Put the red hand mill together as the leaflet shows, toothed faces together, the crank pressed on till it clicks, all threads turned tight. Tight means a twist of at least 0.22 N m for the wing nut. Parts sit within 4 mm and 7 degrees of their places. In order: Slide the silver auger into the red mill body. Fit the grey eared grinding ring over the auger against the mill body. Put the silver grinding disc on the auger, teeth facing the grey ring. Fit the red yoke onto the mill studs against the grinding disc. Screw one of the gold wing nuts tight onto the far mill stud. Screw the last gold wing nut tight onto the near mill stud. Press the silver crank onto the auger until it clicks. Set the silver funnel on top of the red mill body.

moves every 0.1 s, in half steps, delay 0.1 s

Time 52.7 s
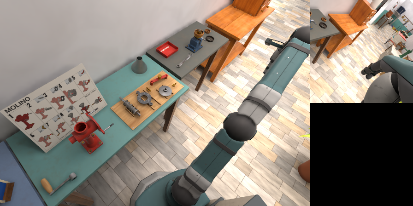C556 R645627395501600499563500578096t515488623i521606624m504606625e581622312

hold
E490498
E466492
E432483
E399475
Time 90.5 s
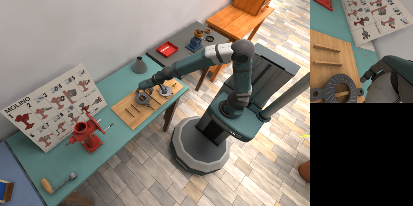C556 R504717414498599514400498502058t515498625i515597626m506544574e603612396

R496502503506494501500
R498502502506494501500
R498502500506492499500
R498502500506492499500
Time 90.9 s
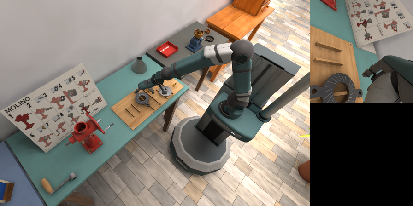C556 R504717415498598518400498497070t515488623i515602625m506544574e602612396

R498502500506494501500
R498502500506494501500
R498502500506492499500
R498502500506492499500
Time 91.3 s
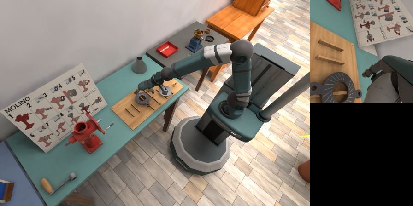C556 R503718415497597522400498492070t515488623i515602625m506544574e602612396

R498502500506494499500
R498502500504494501500
R498502500506494501500
R498502500506492501500
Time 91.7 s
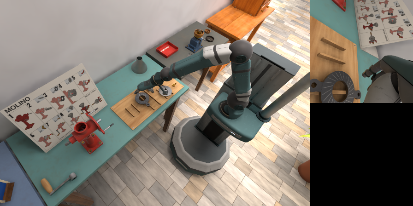C556 R503718415496597526401499487070t515488623i515602625m506544574e601613396

R498502500506492499500
R498502500506494499500
R498502500504496499500
hold
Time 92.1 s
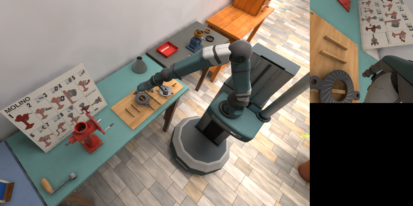C556 R502719416494595530402500481070t515488623i515602625m506544574e601613396

hold
hold
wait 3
R499518494500498500500
R497538486500496500500
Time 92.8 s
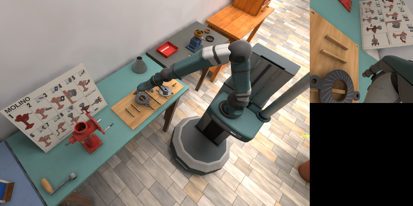C556 R502719416494595530402500481070t515488623i515602625m506544574e601613396

R497550486
R501548492500498500500
R499538496
R500528498t500511502i500495501
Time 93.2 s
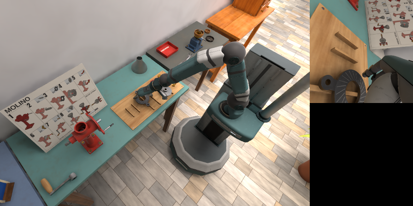C556 R502729413494595530402500479070t515488623i515602625m506544574e595616396

R500516498i500499500
R500508500
Rt500503501i499500500
R500502500t501509502i500492502m500500498
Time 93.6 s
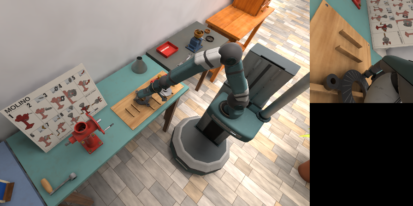C556 R502732413494595530402500479062t515495624i515600625m506544574e593617396

Rt500516502i500485503m500500497
Rt501519502i501482503m500500497
Rm500500497
Ri501482503m500500497
Rt500516501m500500497
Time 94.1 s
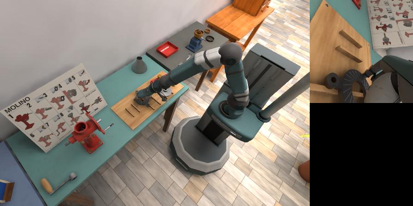C556 R502732413494595530402500479060t515497625i515600626m506544570e593617396

Rm500500497
hold
Rm500500497
hold
R503500504m500500497
hold
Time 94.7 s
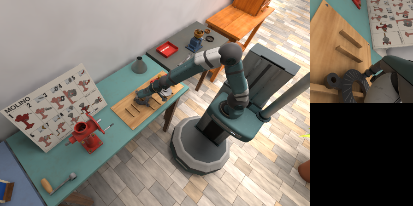C556 R502732413494595530402500479059t515498625i516600626m506544566e593617396

R503500504
Rm500501498
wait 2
Rt500508501i500491502
Rt500501500i501500500m500499501
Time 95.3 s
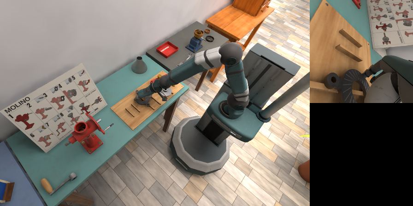C556 R502732414494595530402500479060t515497625i516600626m506545563e593617396

Rt500498500i500502499
Rt500496500i500503499
Rt500496500
hold
hold
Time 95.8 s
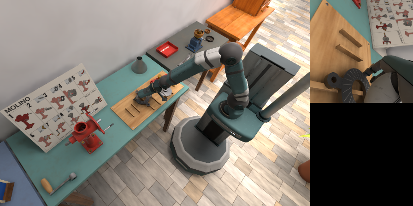C556 R502732414494595530402500479065t515494625i516604624m506544563e593617396

hold
Rt500498499
Rt500497499
hold
hold
Rt499497499
hold
hold
Rt499497499i500498501
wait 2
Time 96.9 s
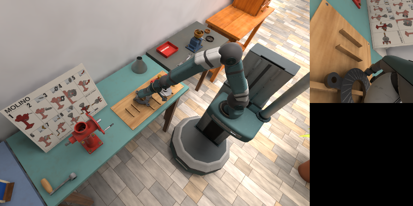C556 R502732414494595530402500479065t515494624i516604624m506544563e593617396

hold
Rt499498499
R502500500500500500500t499500499
Rt500501500
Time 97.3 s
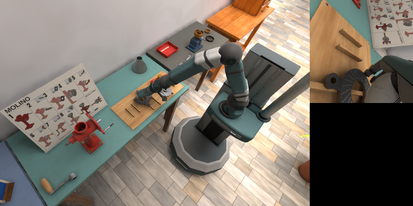C556 R502732414494595530402500479065t515493624i516602625m506544563e593617396

Rt500503501
Rt500504501
hold
Ri500501500
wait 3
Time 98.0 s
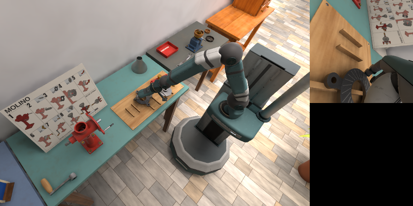C556 R502732414494595530402500479063t515495624i516603625m506544563e593617396

hold
Ri500499500
Rt501502501
Ri500498501
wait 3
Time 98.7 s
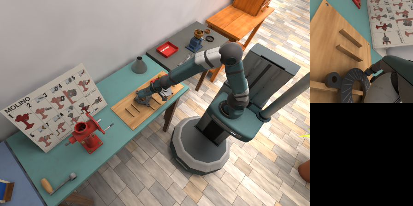C556 R502732414494595530402500479063t516496625i516603625m506544563e593617396

hold
hold
hold
hold
Ri500497501
hold
hold
hold
hold
Rt500502500
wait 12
Rt500502501i499498500m500500503
Rt500509502i500493502m500500510
Rt500516502i500487503m500500506
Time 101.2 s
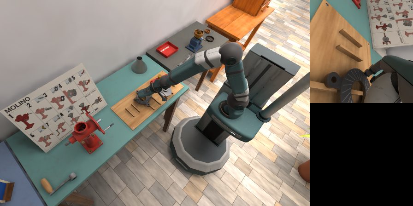C556 R502732413494595530402500479063t516495624i515602625m506544565e593617396

R500500502t500522501i500483503m500500501
hold
Ri500483503m500500497
Rt500518501m500500497
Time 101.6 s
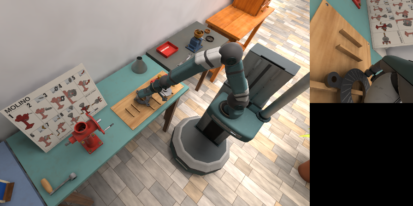C556 R502732414494595530402500479059t516498625i515600625m506544568e593617396

Rm500500497
hold
Ri501482503m500501497
hold
hold
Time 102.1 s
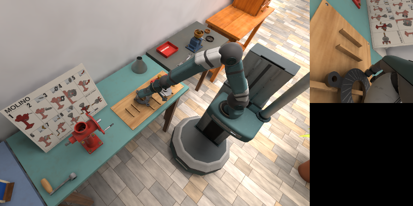C556 R502732414494595530402500479060t515498624i515600625m506544564e593617396

R500488500
R500472500
R500452500
R500440500
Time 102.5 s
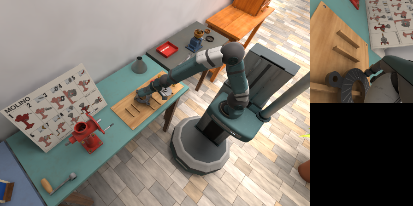C556 R502727414494595530402500479060t516497624i516600626m506545563e596615396

R500438500
R500448500
R500470500
R500488500
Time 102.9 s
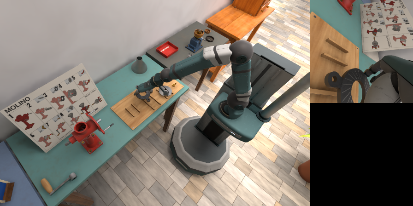C556 R502717414494595530402500479060t516497624i516600626m506545563e602612395

hold
hold
B496500500
B484500500
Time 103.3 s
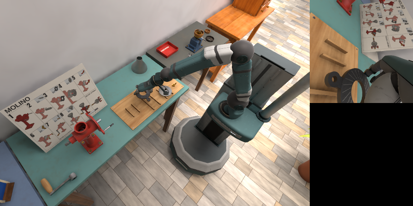C556 R502717414494595530402500479060t516497624i516600626m506545563e603612395

B468500500
B454500500
B449500500
R502498498 B452500500
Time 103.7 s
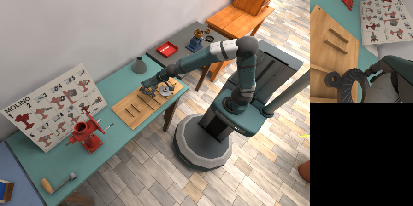C556 R512717424494595530402500479060t516497624i516600626m506545563e610612403

B464500500
B480500500
hold
hold
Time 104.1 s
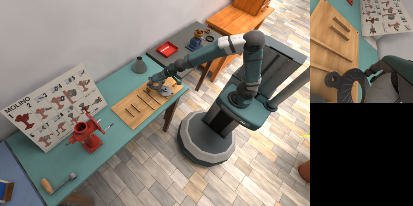C556 R522716433494595530402500479060t516497624i516600626m506545563e622612414

hold
hold
hold
hold
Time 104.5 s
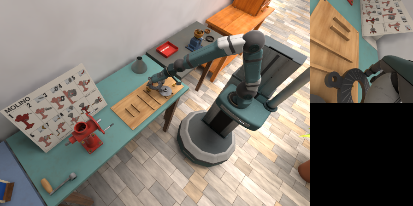C556 R522717433494595530402500479060t516497624i516600626m506545563e622612414

R484490477495504517500
R463480452490506534500
R447474432482508548500
R439472422476508557500
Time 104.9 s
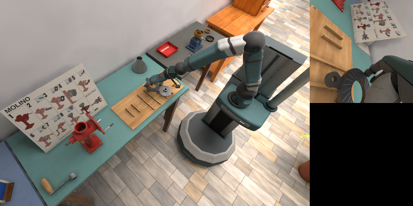C556 R516714426479594526403484482060t516497624i516600626m506545563e622612413

R433470413469506563500
R430470407465502565500
R426470406459498566500
R426472408457494565500
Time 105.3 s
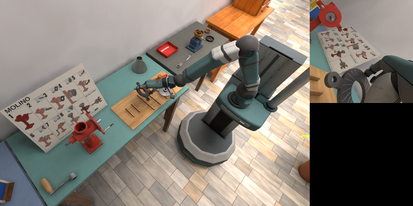C556 R500708408440580507420441494060t516497624i516599626m506545563e615615409

R427474410454490561500
R427476410454486559500
R425478410455482557500
R423480412459480552500
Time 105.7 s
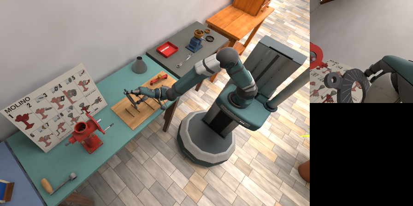C556 R483701389413545480452414514060t515497624i516599626m506545563e597629404

R428484418467480541500
R431486425475482531500i500485503
R439490434485486519500
R447494443492490510500
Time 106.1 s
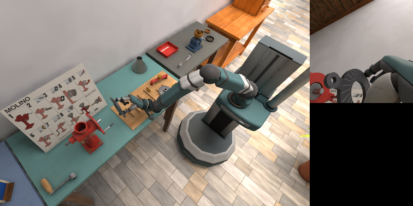C556 R468697371409515461473408529061t515497624i515600626m506545563e582649397

R455494453497492505500
R463496464498496502500
R478498480
hold
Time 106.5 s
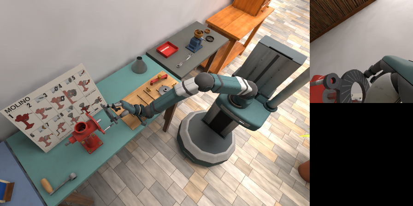C556 R459696362411510456475408530061t515495624i515599626m506545563e578660392

Rt502521502i500486503
hold
R500498500500500500500
R500496498496498503500
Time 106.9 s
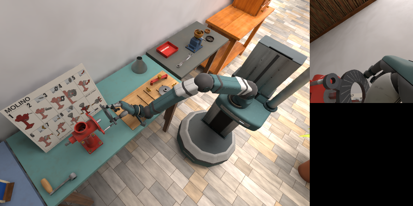C556 R459696362411511456474408530062t515495624i515598626m506545563e578661392

R497494496495498505500
R493496495496498503500
R493496493
R492498491
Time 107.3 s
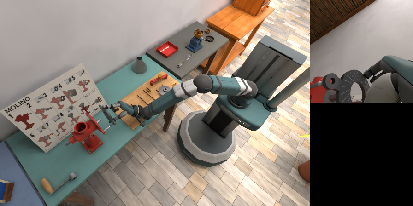C556 R457696360411508455476408532062t515494624i515598626m506545563e577663392

R492498491
R492498491500500500500i500488502
R493496493
R495498495500500500500
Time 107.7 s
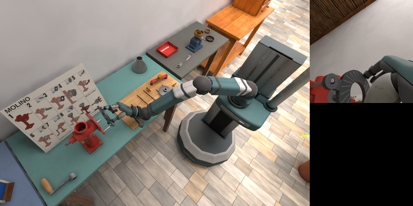C556 R456696359411508454476408531062t515494624i515597626m506545563e576665391

hold
hold
hold
R510498510
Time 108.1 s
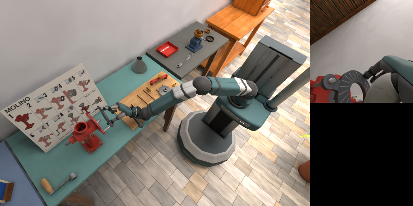C556 R455696358411508454476408531062t516494624i515597626m506545563e576665391

R517498517
R515496516498500500500t500523502i501491502
Rt500516501i500495501
R502498502500500500500t501510500i501498500
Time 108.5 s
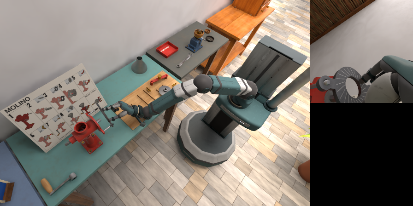C556 R458696361411508454476409532041t515509626i515584629m506545563e577663392

Ri500497500
R500498502498500500500i500498500
R503502504492496499500t501508499i500498499
R503508506483492497500t501508499
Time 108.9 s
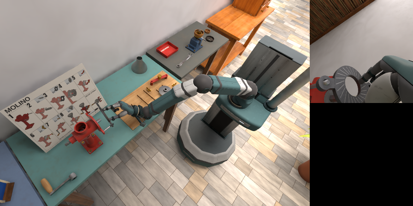C556 R458696361411507454476409533037t514511626i516581629m506545563e577663392

R503510508479488496500t501508499i500498499
R503512508477488498500t501511498i500496498
R505512507479490498500t502512498i501494498
R503508504487494498500t502526495i501480494
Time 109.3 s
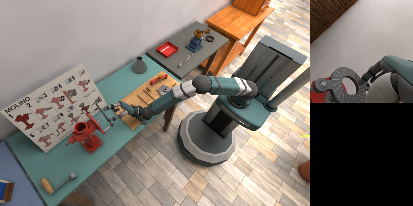C556 R459698362416501446470416545025t515520624i516575626m506545563e576666392

Rt502520496
R500502500t500496501i499501500m500500502
R500500500t499494503i498503503m500499511
R500498500t499494503i499504503
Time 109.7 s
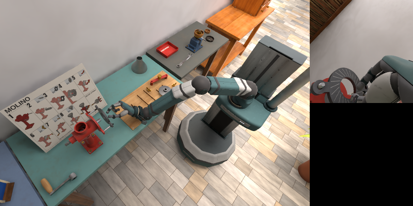C556 R459699362416500445470417546008t516532623i516565624m506545564e576666393

Ri500497501
Rt500506500i501494500
R505500503t500506500i500494500
R510500510i500494500
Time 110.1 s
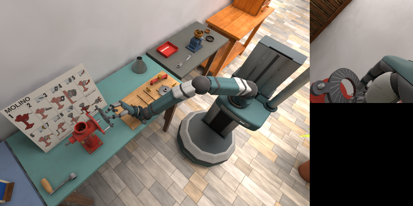C556 R459698362416500445469417546007t515531625i516563626m506544574e576666393

R513500514t500505500i501494500
R512500512498500500500t500504500i501494500
R510500508t500505500i501493500
R505500503500500500500t500505500i501493500
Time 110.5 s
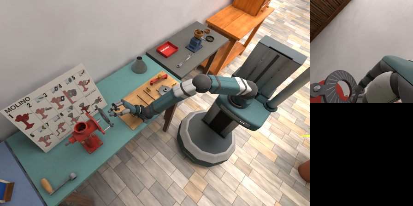C556 R462699365416500446470417547000t516537625i516557626m506544574e576664393

Rt499505500i500495499
Rt500503499i501494498
Rt500508497i501490497m500500497
R503502506495498497500t500504498i501494498
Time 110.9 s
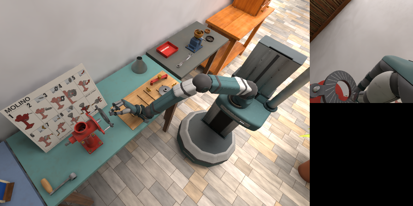C556 R462699365416500446470417547000t515540625i517552626m506544574e576663394

R508506513491496494500m500500497
R513508516486494490500m500500497
R513508516486494488500i501496499m500500497
R508506509490496492500t501504499
